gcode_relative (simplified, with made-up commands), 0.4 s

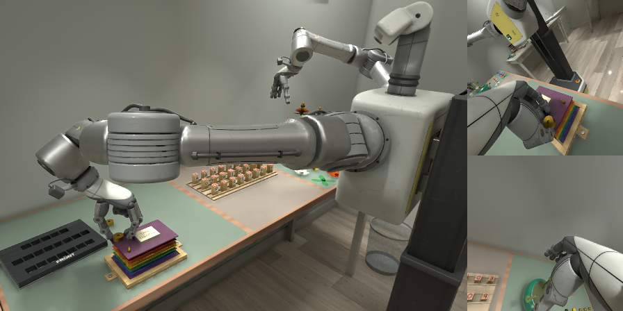R 602 -304 318, 1 0 -100, 87 -49 0, 104, tips 9 -10 133, 25 112 135, 7 113 135, -11 113 131. L 475 526 94, 0 0 -100, 54 84 0, 27, tips 15 -27 134, 25 -74 136, 7 -67 133, -11 -47 60. Base. Camera -161 834 569, 62 -70 -36, -73 -68 5

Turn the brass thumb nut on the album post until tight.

T2 G91 G1 X0.4 Y0.2 Z0.2 A0.3 B0.0 C45.9 S24.0
T2 M100 (thumb) 0.8 -1.1 -0.7
